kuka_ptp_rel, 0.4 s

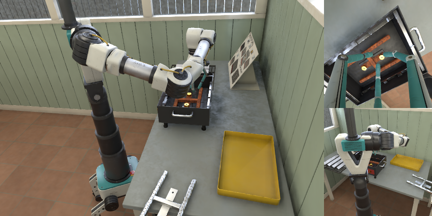R joints 65 34 -63 92 -111 103 54, 527 -106 208, -1 0 -100, -100 6 1, 36, tips 0 -25 200, 21 12 199, -21 12 199. Torso joints 456. Base. Camera 73 -1204 908, 19 80 -57, 95 -28 -9

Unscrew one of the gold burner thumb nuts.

PTP_REL {A1 1.99, A2 -7.11, A3 -2.29, A4 -5.09, A5 -0.74, A6 -0.61, A7 51.15}
GRIP(36.4)
